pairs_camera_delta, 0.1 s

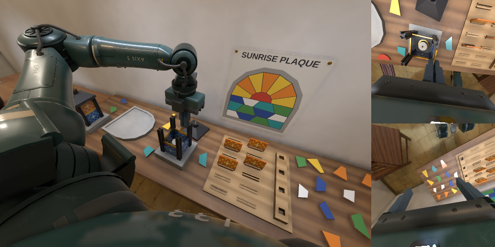R 452 100 81, 0 74 68, -78 -43 46, 110. L -3 -1 483, 0 74 67, 85 35 -39, 3. Base. Head 39 42. Camera 522, 0 -74 -67

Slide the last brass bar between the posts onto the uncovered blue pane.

R: position x=+0 y=+0 z=+0 | L: position x=-3 y=+4 z=+9 rotation rx=+0.2 ry=-0.9 rz=-0.7 grip=-3 | base forward=+0 left=+0 turn_left=+0.0
